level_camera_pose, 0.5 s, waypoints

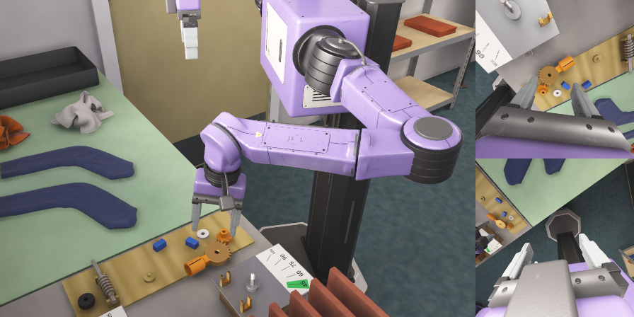R -110 385 990, 0 100 0, -18 0 98, 94. L -45 637 657, -13 99 -3, -99 -13 6, 66. Base. Camera 749, 0 58 81, 100 0 0
R473596497500600500482500598094 L489659414487599497401487506066 B500500500

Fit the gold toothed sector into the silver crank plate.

L488669416483598506425483564066
